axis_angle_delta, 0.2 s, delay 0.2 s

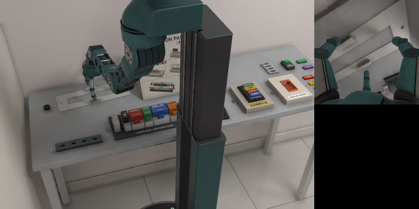R 187 -539 43, -14 -1 -99, -56 83 7, 135, tips 0 -76 153, 65 38 153, -66 38 153. Base. Camera 316 968 1159, -21 -74 -64, -96 29 -2

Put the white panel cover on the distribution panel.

position: 0.0 -0.1 -1.9; rotation: -0.99 -0.05 0.13 0.1; gripper: 13.5; thumb: 0.0 0.0 0.0; index: 0.1 0.0 0.0; middle: 0.0 0.0 0.0
base: 0.0 0.0 0.0
